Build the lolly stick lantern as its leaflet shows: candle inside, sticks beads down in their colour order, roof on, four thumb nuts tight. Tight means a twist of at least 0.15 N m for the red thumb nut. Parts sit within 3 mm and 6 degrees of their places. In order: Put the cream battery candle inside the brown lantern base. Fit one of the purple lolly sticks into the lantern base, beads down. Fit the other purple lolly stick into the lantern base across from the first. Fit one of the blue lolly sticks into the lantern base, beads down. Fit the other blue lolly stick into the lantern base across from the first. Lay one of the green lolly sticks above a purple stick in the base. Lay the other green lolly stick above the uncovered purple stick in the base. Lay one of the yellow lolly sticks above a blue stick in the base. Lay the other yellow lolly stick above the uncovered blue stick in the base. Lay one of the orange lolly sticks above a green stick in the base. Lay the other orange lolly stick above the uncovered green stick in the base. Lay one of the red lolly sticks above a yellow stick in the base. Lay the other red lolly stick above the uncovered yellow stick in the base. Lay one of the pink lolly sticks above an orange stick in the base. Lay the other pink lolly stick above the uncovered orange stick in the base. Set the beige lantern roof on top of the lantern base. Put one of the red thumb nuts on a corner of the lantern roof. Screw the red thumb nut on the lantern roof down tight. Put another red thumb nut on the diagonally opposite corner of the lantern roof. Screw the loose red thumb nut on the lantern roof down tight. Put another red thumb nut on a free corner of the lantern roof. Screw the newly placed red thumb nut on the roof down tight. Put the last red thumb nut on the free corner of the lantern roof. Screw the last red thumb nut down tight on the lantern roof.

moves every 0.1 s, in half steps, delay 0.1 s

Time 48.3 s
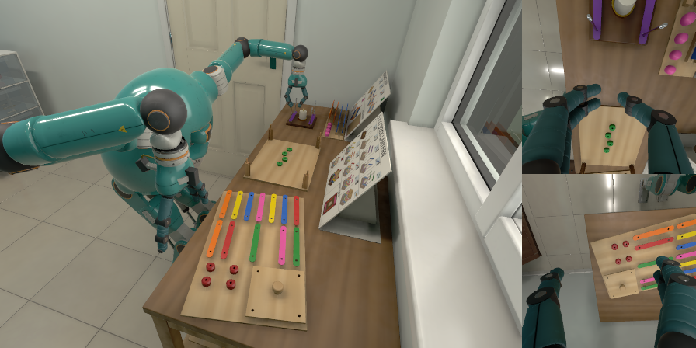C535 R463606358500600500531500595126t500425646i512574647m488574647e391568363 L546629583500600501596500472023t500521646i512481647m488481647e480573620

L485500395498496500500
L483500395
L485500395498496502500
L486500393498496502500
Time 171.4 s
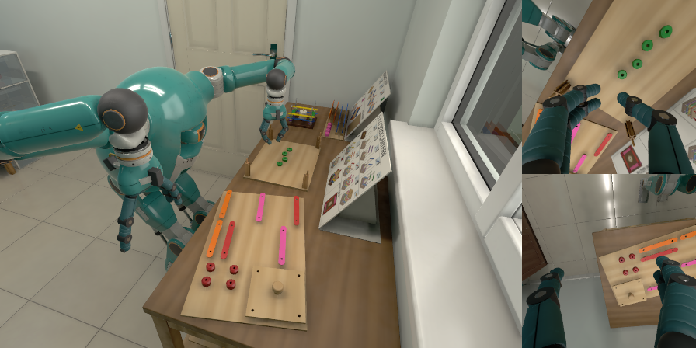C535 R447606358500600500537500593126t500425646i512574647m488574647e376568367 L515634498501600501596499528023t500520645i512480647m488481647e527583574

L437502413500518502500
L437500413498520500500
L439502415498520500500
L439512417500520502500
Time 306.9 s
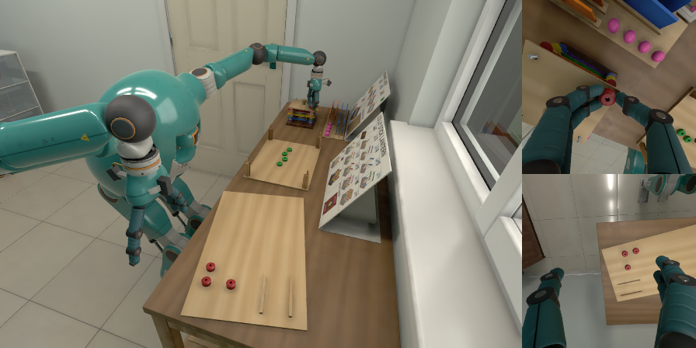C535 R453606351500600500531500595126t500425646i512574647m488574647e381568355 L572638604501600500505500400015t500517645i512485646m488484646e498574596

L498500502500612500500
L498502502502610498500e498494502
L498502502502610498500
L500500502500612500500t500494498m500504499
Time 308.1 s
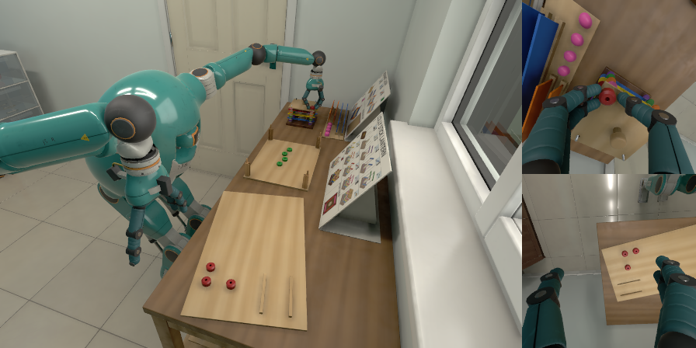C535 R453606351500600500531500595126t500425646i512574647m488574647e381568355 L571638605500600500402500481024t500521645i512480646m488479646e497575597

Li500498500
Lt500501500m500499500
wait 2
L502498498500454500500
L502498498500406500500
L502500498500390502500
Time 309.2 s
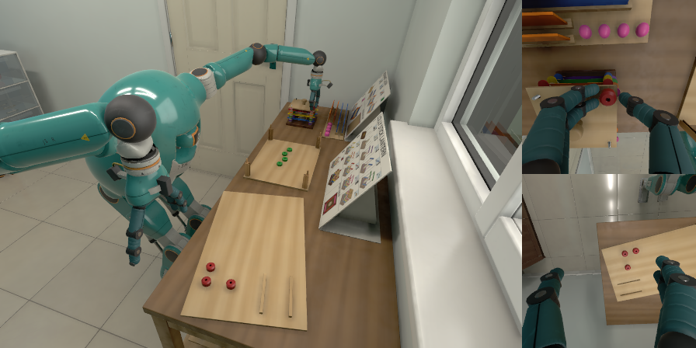C535 R453606351500600500531500595126t500425646i512574647m488574647e381568355 L572638604500600500471500404027t500523645i512478646m488478646e498574596

L502502500500390502500
L502500500500390500500
L502500500500390500500
L502500502498388500500
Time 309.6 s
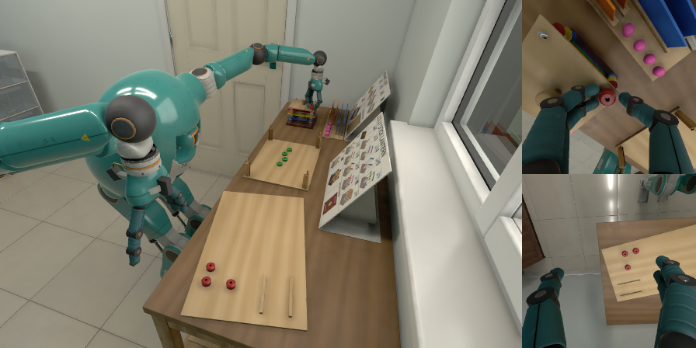C535 R453606351500600500531500595126t500425646i512574647m488574647e381568355 L572638604500600500552500415027t500523645i512478646m488478646e498574596

L500500502498388500500e500492498
L500500502500388502500
L500498500500390502500
L500500502500390500500
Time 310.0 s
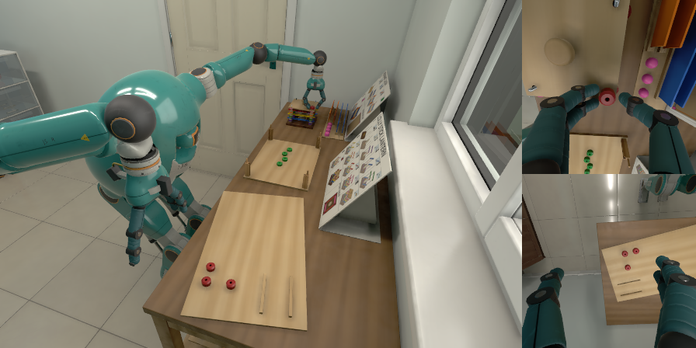C535 R453606351500600500531500595126t500425646i512574647m488574647e381568355 L573638605500600500598500483027t500523645i512478646m488478646e499573595

L498500502500390500500
L498500502498390502500
L500500502498390502500
L500500500500388500500e500492498
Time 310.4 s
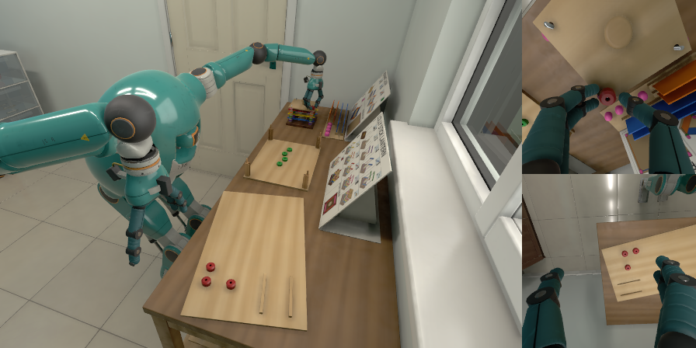C535 R453606351500600500531500595126t500425646i512574647m488574647e381568355 L572638605500600500585500553027t500523645i512478646m488478646e498573596

L498500500500388500500
L496498499498390500500
L498500502498390502500
L500500500500390502500
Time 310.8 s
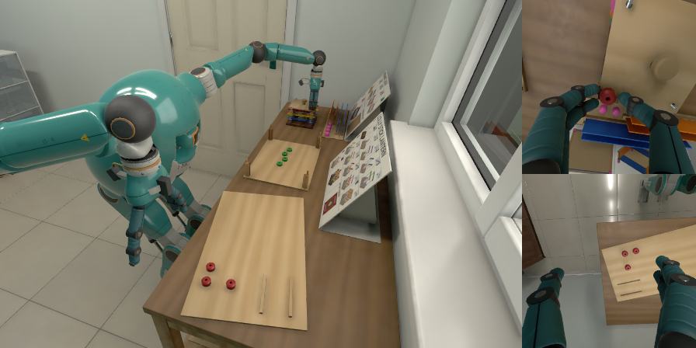C535 R453606351500600500531500595126t500425646i512574647m488574647e381568355 L572638605501600500517500599027t500523645i512478646m488478646e498572596

L498500498500390502500
L498500498500390500500e498490498
L498500500498388500500t500496500i500503500m500503500
L500498498498388500500t500495500i500504500m500504500
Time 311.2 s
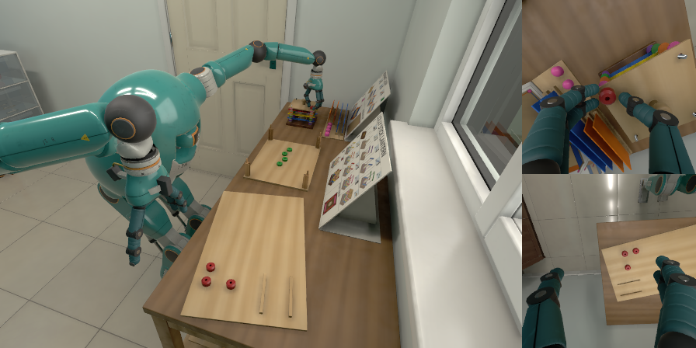C535 R453606351500600500531500595126t500425646i512574647m488574647e381568355 L572638605500600500438500578027t500523645i512478646m488478646e498571595

L500500498500396502500i500504500m500504500
L500500498500436502500t500497500i500504500m500504500
L500502498500486500500t500496498i500502499m500502499
L500502500500544498500t500489496i500506498m500506498
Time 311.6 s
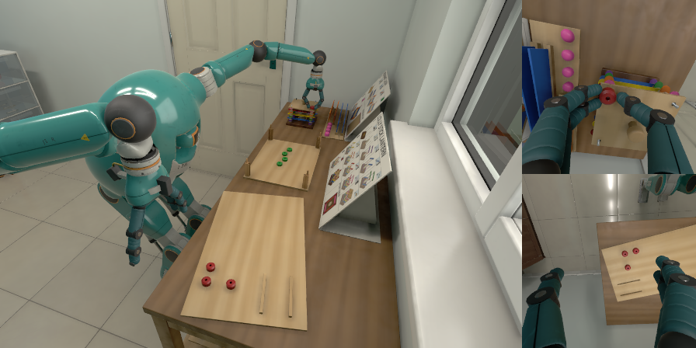C535 R453606351500600500531500595126t500425646i512574647m488574647e381568355 L572638605500600500402500519019t500519646i512483646m488482646e498571595

L500500502500588498500t500487495i500508497m500508497
L502500502500608500500t500487495i500508497m500508497
L502500500500610500500i500508497m500508497
L502500500500610498500t500488495i500509497m500509497e500496498
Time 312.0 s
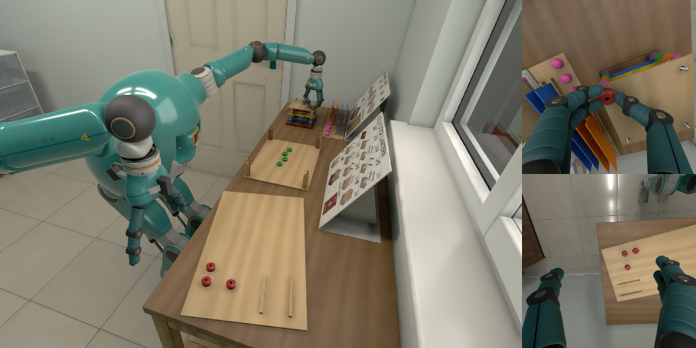C535 R453606351500600500531500595126t500425646i512574647m488574647e381568355 L572638605500600500434500575014t500516645i512484645m488484645e498572596

L502500500502612498500
L502500500502612498500t500489496i500508498
L502500498500610500500
L502500500502610500500i500507498m500508498
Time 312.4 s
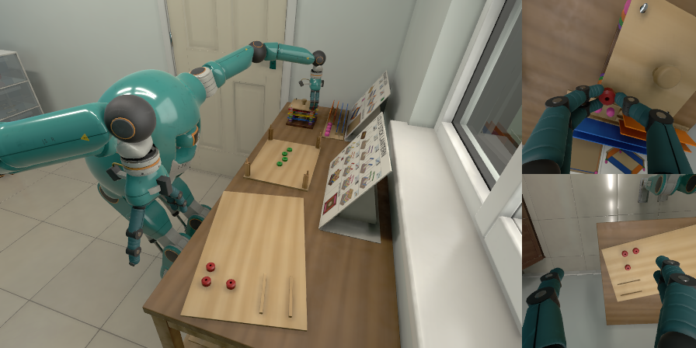C535 R453606351500600500531500595126t500425646i512574647m488574647e381568355 L572638605501600500512500599014t500516645i512485645m488484645e498572596

L502500500502612498500t500489496m500507498
L502500498500612498500t500490496i500506498
L500500498500610500500t500491497m500506498
L500500498502610500500i500505498
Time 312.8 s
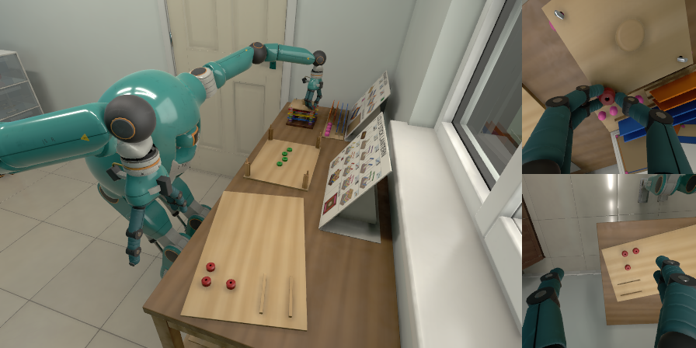C535 R453606351500600500531500595126t500425646i512574647m488574647e381568355 L572638605501600500576500565014t500516645i512485646m488484646e498573596

L500500498502610498500t500492497m500505498e504496499
L500500498502612498500
L500502498500612500500
L500502500500610500500i500505499
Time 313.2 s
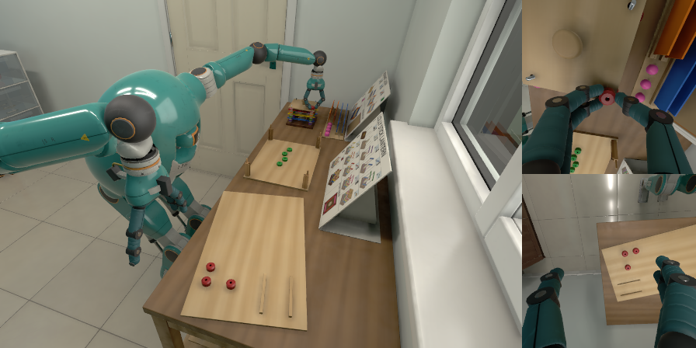C535 R453606351500600500531500595126t500425646i512574647m488574647e381568355 L573638605500600500599500487015t500516645i512485646m488484646e498573595

L500500500500612498500
L498500500502612498500
L498502500502610498500i500505498
L500502500500610500500e498498498
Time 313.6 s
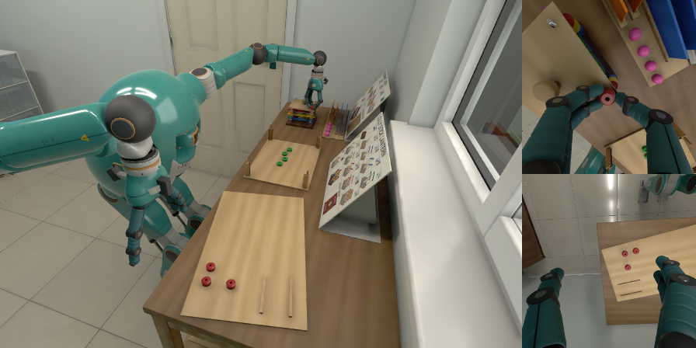C535 R453606351500600500531500595126t500425646i512574647m488574647e381568355 L572638604500600500556500417015t500516645i512485646m488484646e498574596

L500500500500610500500
L500500500500612498500
L498502500500612498500
L498500502502610498500
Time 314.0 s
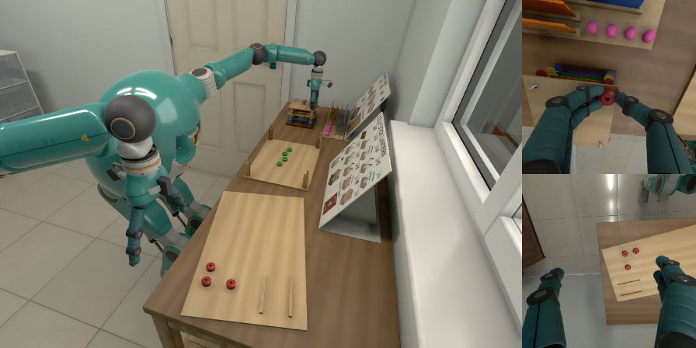C535 R453606351500600500531500595126t500425646i512574647m488574647e381568355 L572638604500600500466500406015t500516645i512485646m488484645e498574596

L500500502502610500500
L500502502500610500500
L500502502500604500500t500494498i500504499m500504499e500496498
L500500500500564500500t500498500i500501500m500501500
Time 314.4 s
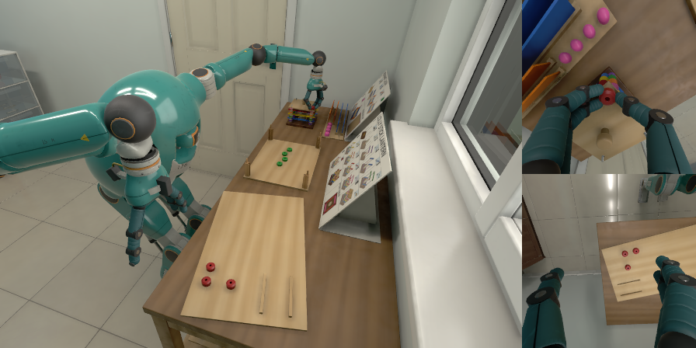C535 R453606351500600500531500595126t500425646i512574647m488574647e381568355 L572638604500600500408500462014t500516645i512485645m488484645e497575597

L500500500500522500500t500501500i500499500m500499500
L500500500t500502500i500498500m500498500
Lt500503500i500497500m500497500
L500500500500500500500t500503500i500497500m500497500
Li500497500
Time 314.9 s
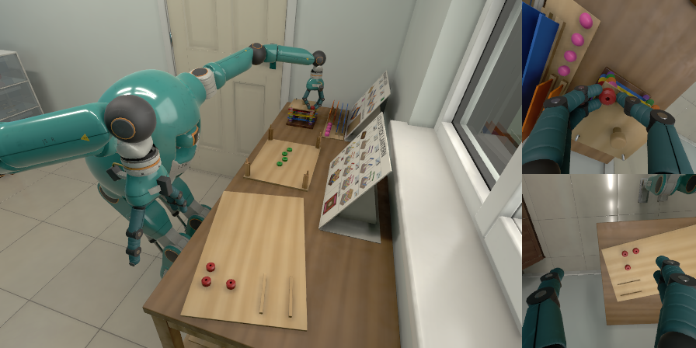C535 R453606351500600500531500595126t500425646i512574647m488574647e381568355 L572638604500600500402500480021t500520645i512482646m488481646e497574597

Lt500503500
Li500498500m500498500
hold
Lt500501500i500498501m500498501
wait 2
L502500498500454500500
L502500498500406500500
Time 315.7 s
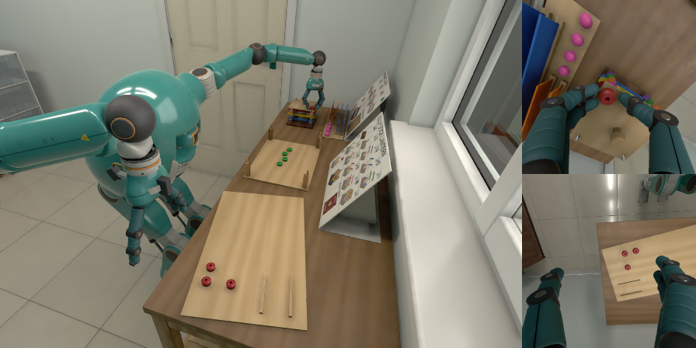C535 R453606351500600500531500595126t500425646i512574647m488574647e381568355 L572638604500600500403500476028t500523645i512478647m488478647e497574597

L502500498500390500500
L502500500498390500500
L502500500498390502500
L502500500500388502500
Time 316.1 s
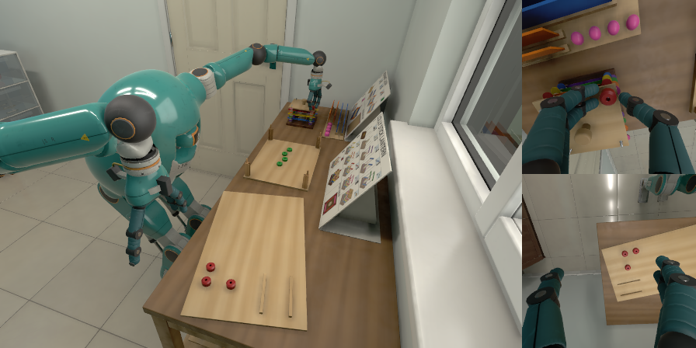C535 R453606351500600500531500595126t500425646i512574647m488574647e381568355 L572638604500600500452500412028t500523645i512478647m488478647e498575597

L502500498500388500500e501492496
L500500500500388500500
L502498500498390500500
L502500502498390500500
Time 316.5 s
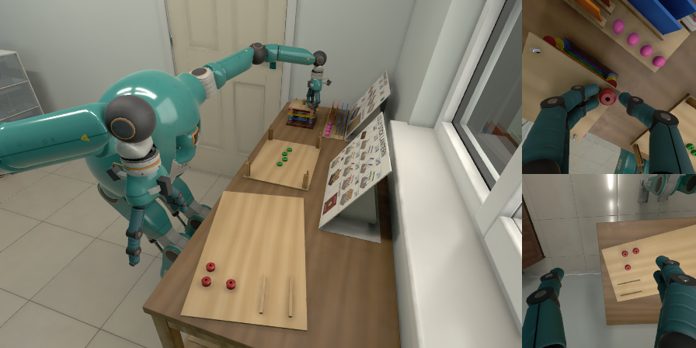C535 R453606351500600500531500595126t500425646i512574647m488574647e381568355 L572638604500600500534500406028t500523645i512478647m488478647e498574596

L502500502500390502500
L500500502500388502500
L500500500500390500500e500494498
L500502502500390500500
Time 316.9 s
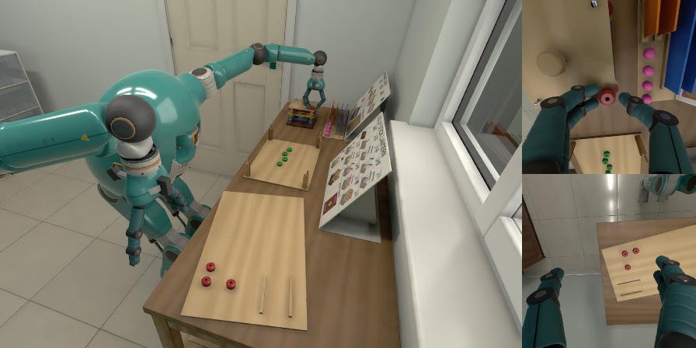C535 R453606351500600500531500595126t500425646i512574647m488574647e381568355 L573638605500600500588500453028t500523645i512478647m488478647e499574595

L500500502498388500500
L500500502498388502500
L498500502498390502500
L498500500500390500500e500492500
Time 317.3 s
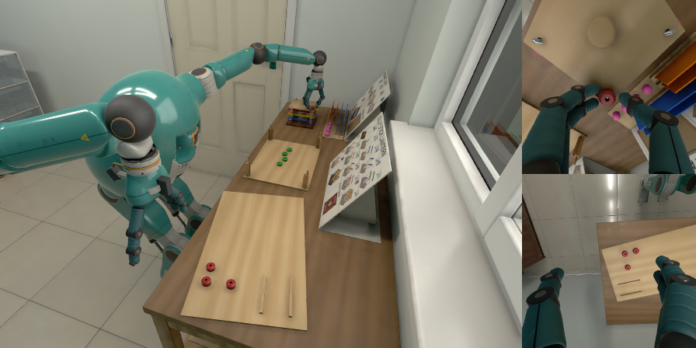C535 R453606351500600500531500595126t500425646i512574647m488574647e381568355 L573638605500600500590500544028t500523645i512478647m488478647e499574595

L498500502500388500500
L498500500500388502500
L498500502500388502500
L500500500498390500500
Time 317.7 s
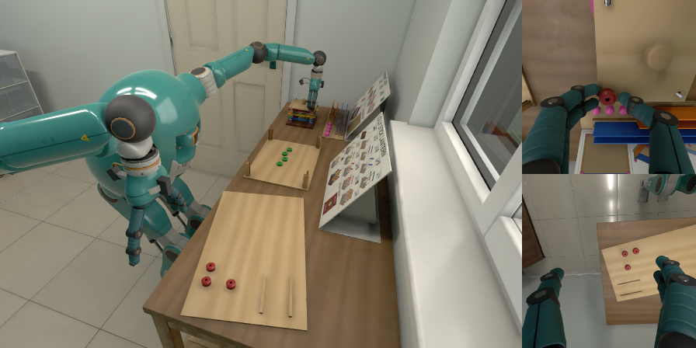C535 R453606351500600500531500595126t500425646i512574647m488574647e381568355 L572638605500600500526500596028t500523645i512478647m488478647e498573595

L498500498498390500500
L498500498500388502500e499492496
L498500500500388502500
L500500498500390500500t500496500i500505500m500505500
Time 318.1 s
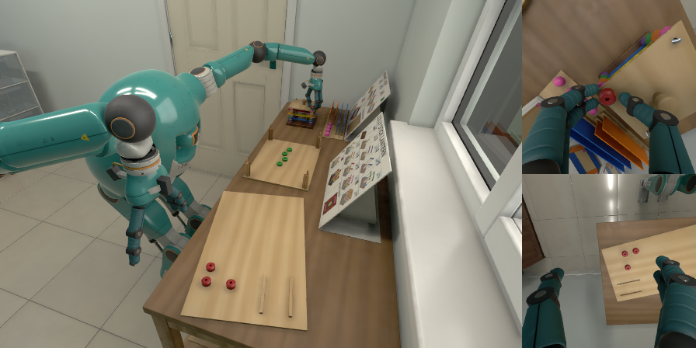C535 R453606351500600500531500595126t500425646i512574647m488574647e381568355 L572638605500600500445500584028t500523645i512478647m488478647e498572595

L498500498500390500500t500495500
L498498498498396500500i500506500m500506500
L500500500498436500500t500497499i500503499m500503499
L500502500500484500500t500492497i500506498m500506498
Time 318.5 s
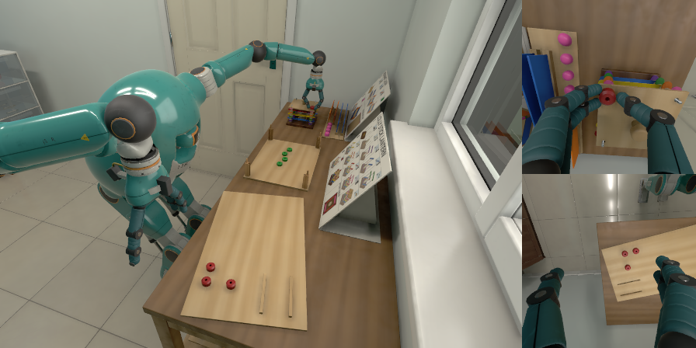C535 R453606351500600500531500595126t500425646i512574647m488574647e381568355 L572638605500600500403500522019t500519645i512483647m488482647e498571596

L500502500500542500500t500488495i500509496m500510496
L500500500500590500500t500489496i500508497m500509497
L500500502500608500500t500489496m500509497e503498496
L502500502502610498500i500508498
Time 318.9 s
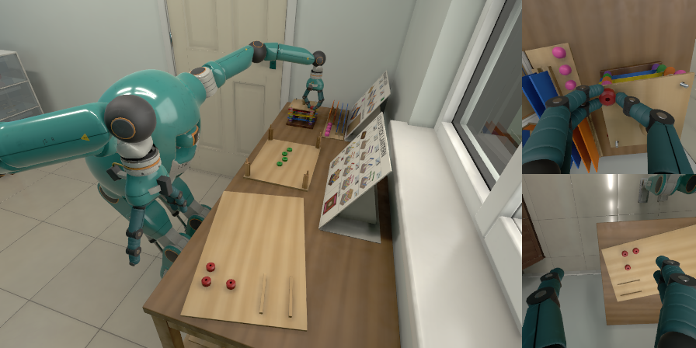C535 R453606351500600500531500595126t500425646i512574647m488574647e381568355 L572639605500600500419500559016t500517645i512485646m488483646e498572596

L502500500502612498500
L502500500500612500500m500509497
L502500500500610500500
L502500500502610498500
